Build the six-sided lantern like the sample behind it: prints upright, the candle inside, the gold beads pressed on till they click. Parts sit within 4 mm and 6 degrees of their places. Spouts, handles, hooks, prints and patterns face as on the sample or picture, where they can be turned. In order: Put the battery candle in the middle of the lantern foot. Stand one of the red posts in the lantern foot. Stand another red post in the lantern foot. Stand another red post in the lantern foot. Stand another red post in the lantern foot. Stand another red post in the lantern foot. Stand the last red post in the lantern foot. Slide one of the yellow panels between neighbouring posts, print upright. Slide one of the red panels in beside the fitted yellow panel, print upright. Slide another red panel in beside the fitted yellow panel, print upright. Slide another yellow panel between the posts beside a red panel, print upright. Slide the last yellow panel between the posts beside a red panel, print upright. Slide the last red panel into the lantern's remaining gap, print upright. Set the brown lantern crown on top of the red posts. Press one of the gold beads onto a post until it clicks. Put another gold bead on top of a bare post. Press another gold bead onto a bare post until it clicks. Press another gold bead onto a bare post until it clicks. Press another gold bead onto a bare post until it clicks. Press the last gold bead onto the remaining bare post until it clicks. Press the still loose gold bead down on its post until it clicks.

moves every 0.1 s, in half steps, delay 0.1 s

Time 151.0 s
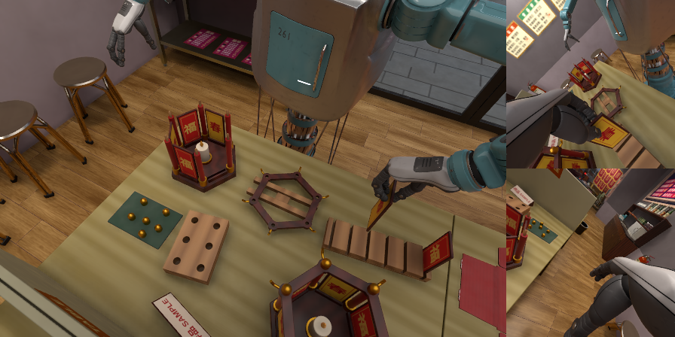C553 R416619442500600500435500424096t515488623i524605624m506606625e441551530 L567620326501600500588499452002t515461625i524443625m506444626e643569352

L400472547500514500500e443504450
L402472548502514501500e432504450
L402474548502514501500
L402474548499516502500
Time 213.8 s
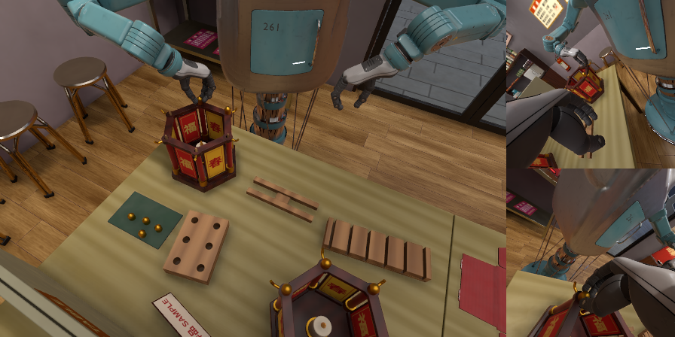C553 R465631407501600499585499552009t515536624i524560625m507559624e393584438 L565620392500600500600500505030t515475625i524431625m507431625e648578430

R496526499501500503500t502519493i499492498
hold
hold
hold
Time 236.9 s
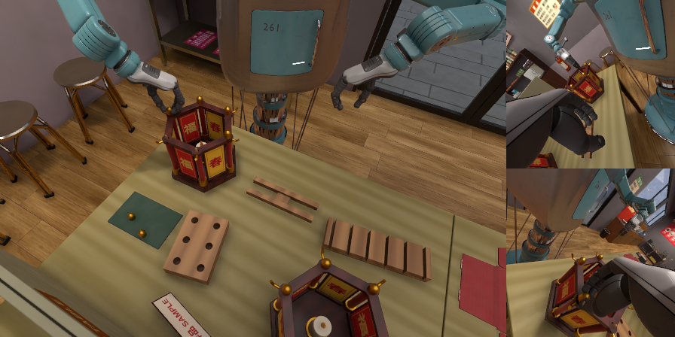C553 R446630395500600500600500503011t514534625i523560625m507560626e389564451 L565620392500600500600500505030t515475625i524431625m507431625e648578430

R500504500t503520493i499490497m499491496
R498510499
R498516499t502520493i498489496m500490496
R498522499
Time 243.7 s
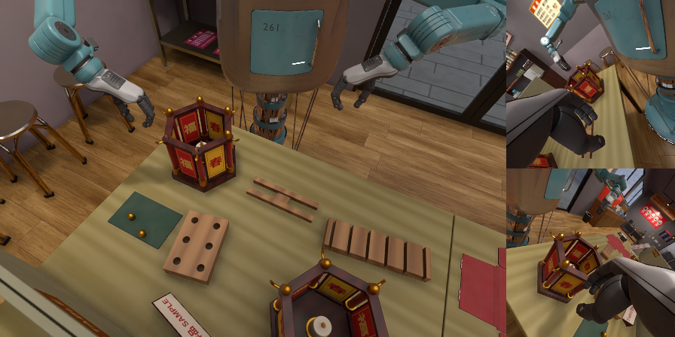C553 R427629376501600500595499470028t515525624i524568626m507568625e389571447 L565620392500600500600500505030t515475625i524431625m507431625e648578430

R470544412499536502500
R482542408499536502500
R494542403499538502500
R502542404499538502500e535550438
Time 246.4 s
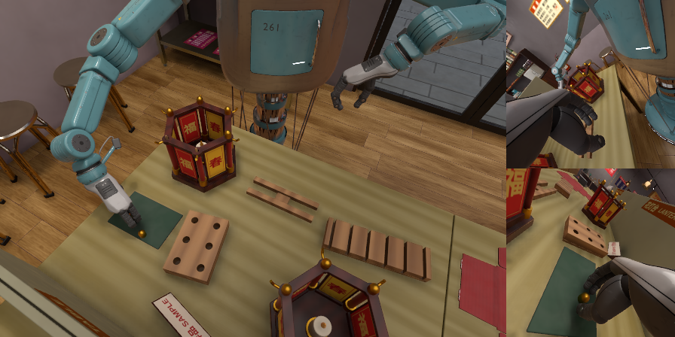C553 R423672336500600499567499426028t515525624i524568626m507568625e411604420 L565620392500600500600500505030t515475625i524431625m507431625e648578430

hold
Rt500505500i500494500m500495500
Rt500504500i500494500m500495500
Rt500504500i500494500m500495500
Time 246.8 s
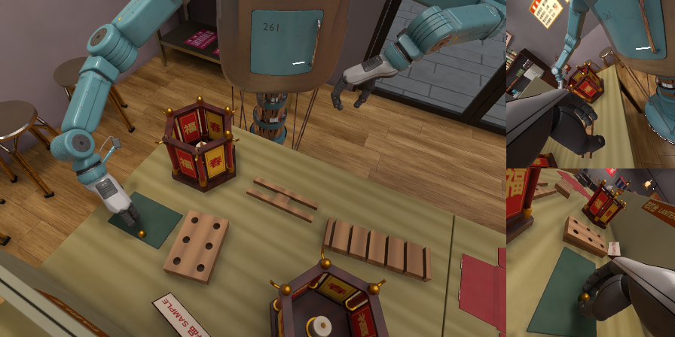C553 R422672336500600499567499426016t515531624i524561626m507562626e411604420 L565620392500600500600500505030t515475625i524431625m507431625e648578430

Rt500504500i500493500m500494500
Rt500499500i500499499m500494500
Rt500503499i500497499m500499499
Rt501508498i499496498m499499498
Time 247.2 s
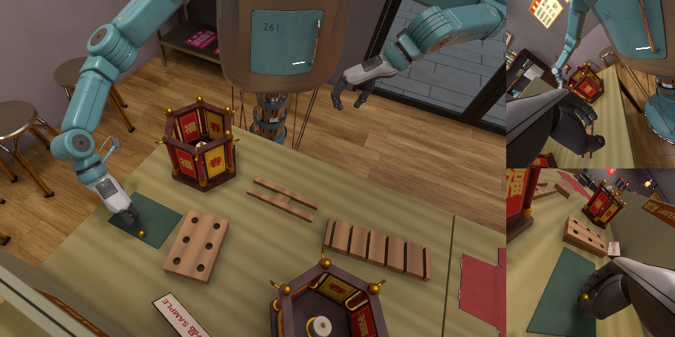C553 R423671336500600499567499426013t515530625i524558626m507557626e411604420 L565620392500600500600500505030t515475625i524431625m507431625e648578430

Rt501507498i499497499
R500492500i499497499
R500478500i499496499
R500454500
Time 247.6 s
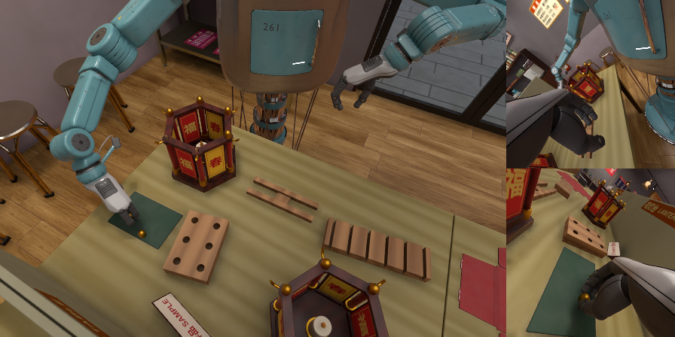C553 R422669336500600499567499426011t515532624i524558626m506558625e410603420 L565620392500600500600500505030t515475625i524431625m507431625e648578430

R504430501
R509414505e468458515
R516410509t500506499e467454517
R528414516
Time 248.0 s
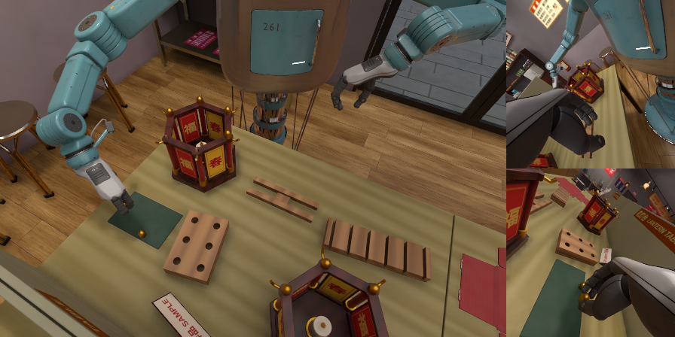C553 R424652337500600499567499426011t515532624i524558626m506558625e404595424 L565620392500600500600500505030t515475625i524431625m507431625e648578430

R539418521t501507499m500498500
R551424530i499495498
R560434535m500497499
R571446540
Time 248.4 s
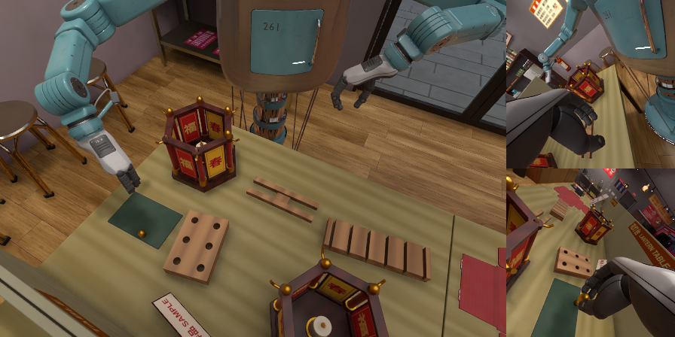C553 R435636343500600499567500426011t515532625i524558626m506558625e399588428 L565620392500600500600500505030t515475625i524431625m507431625e648578430

R578456545t502508498
R582466546
R583474549
R585476549
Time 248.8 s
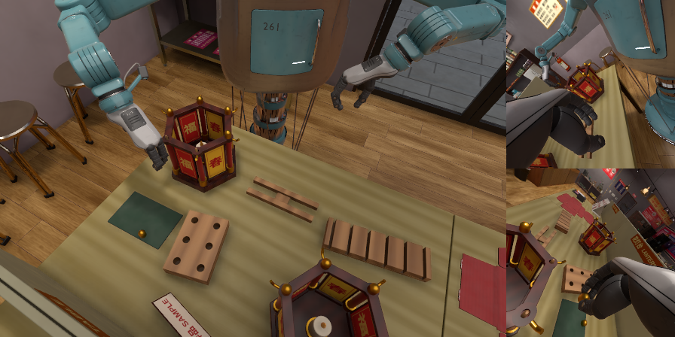C553 R452628353500600499567499426011t515532625i524558625m506558625e397585431 L565620392500600500600500505030t515475625i524431625m507431625e648578430

R584478547
R569482540
R548486528
R528492516
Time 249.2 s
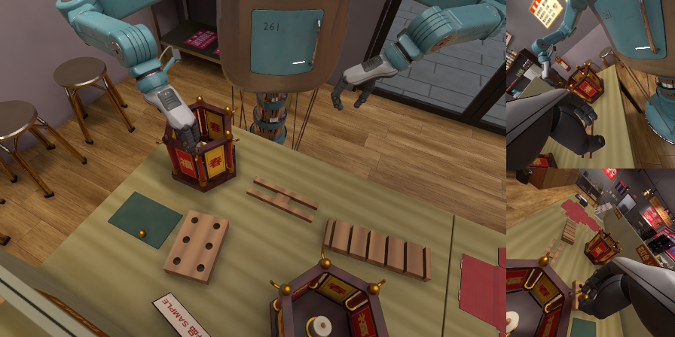C553 R466624362500600499567500426011t515532625i524558625m506558625e398587429 L565620392500600500600500505030t515475625i524431625m507431625e648578430

hold
R502500501
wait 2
R500500500
hold
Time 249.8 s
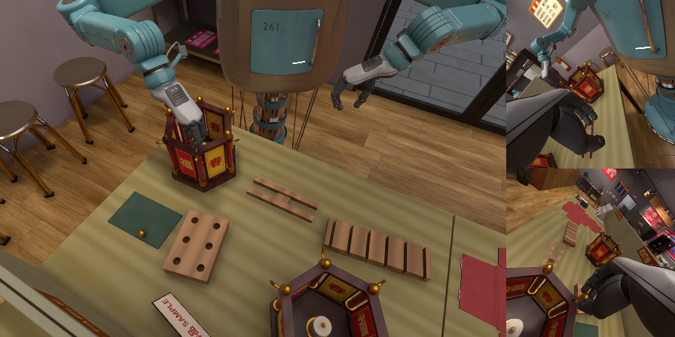C553 R468624362500600499567499426011t515532625i524558625m506558625e398587428 L565620392500600500600500505030t515475625i524431625m507431625e648578430

hold
R502506501
R504514501
R502518501
R500518500
R500518500
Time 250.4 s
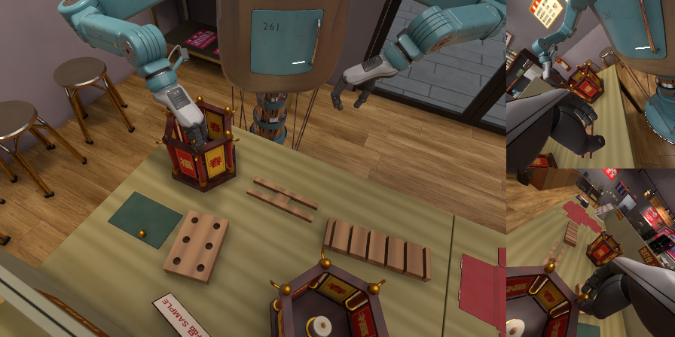C553 R468627363500600499567499426011t515532625i524558625m506558625e399588428 L565620392500600500600500505030t515475625i524431625m507431625e648578430

R500518500
hold
hold
R500500500
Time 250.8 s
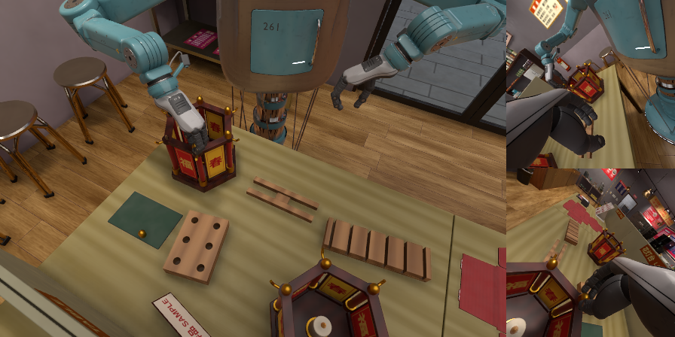C553 R468630363500600499567499426011t515532625i524558625m506558625e399589429 L565620392500600500600500505030t515475625i524431625m507431625e648578430

hold
Rt501510497
R500502500t502516495i499492498m500495498
R500504500t503520493i498490497m500493497
R500510500
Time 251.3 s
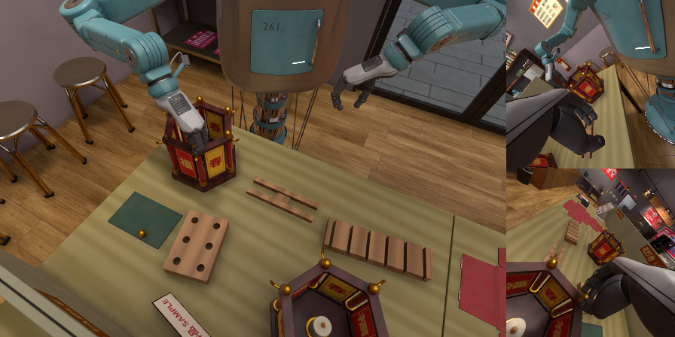C553 R468630363500600499567499426009t515533624i524558626m506558625e399589429 L565620392500600500600500505030t515475625i524431625m507431625e648578430

R499516502i497488496m500491496
R497522503
R497526503
R497526503
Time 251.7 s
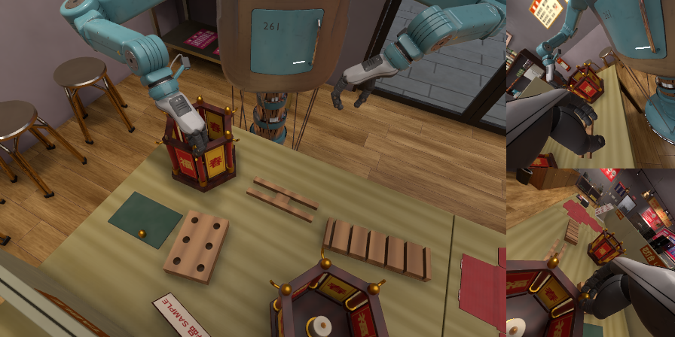C553 R468631362501600498567498426009t515533624i524557626m507557625e398589429 L565620392500600500600500505030t515475625i524431625m507431625e648578430

hold
hold
hold
R497514501t501509497i499494498m499496498
R500506500t500499500i500499500m500499500
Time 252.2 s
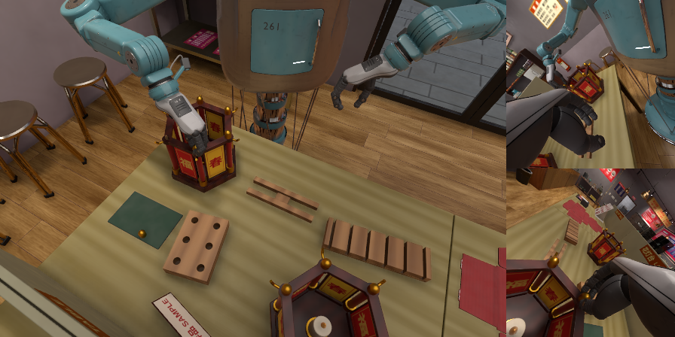C553 R468631362501600498567498426009t515533624i524557626m507557625e399589429 L565620392500600500600500505030t515475625i524431625m507431625e648578430

R500502500i500501500m500501500
R500502500t500499500i500502500m501502500
R500500500t500499500i500503500m500503500
R500494500t500498500i499503500m500503500
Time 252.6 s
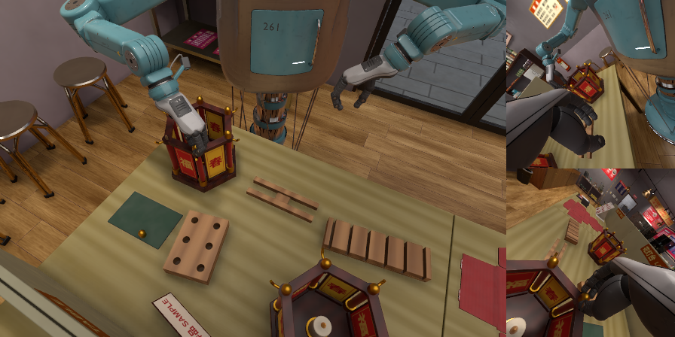C553 R468631362500600499567499426013t515531624i524559626m507559625e399589429 L565620392500600500600500505030t515475625i524431625m507431625e648578430

R500480500t500492500i499512499m500509500e497486497
R495468496500502500500t501493500i500509499
R478470478500506500500t501497500i500505499
R459484457500508500500m500502501
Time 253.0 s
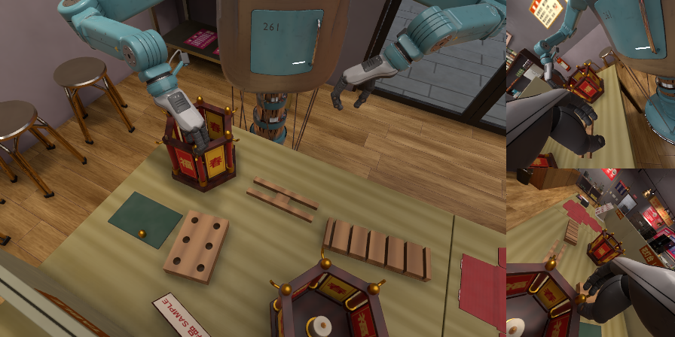C553 R467627362500600500566500425029t515524624i524569625m507567625e398587428 L565620392500600500600500505030t515475625i524431625m507431625e648578430

R446512440500512500500t500501500
R438536433500514500500
R435548430500514500500
R435548430500514500500
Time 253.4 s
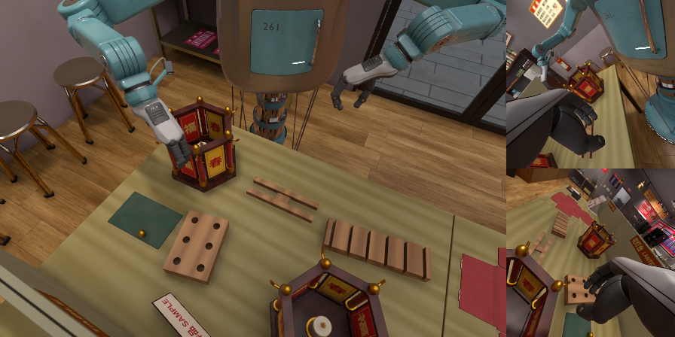C553 R455630349500600500559500419028t515525624i524568625m507569626e400589426 L565620392500600500600500505030t515475625i524431625m507431625e648578430

R435548430500514500500
R436548432499514502500
R439550436499516502500
R444556439499516502500
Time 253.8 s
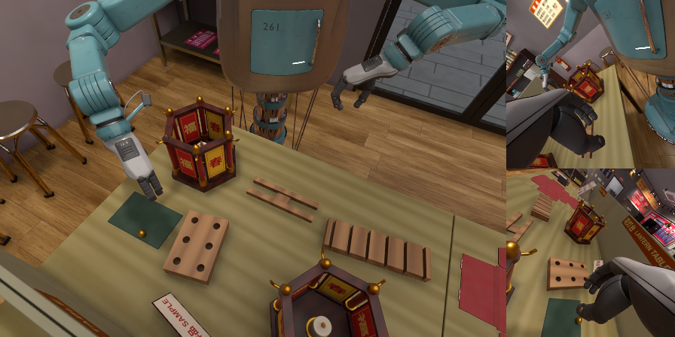C553 R442641334501600501551500414028t515525624i524568625m507569626e405594420 L565620392500600500600500505030t515475625i524431625m507431625e648578430

R457566452497510501500
R470574469
R484564484
R494544492
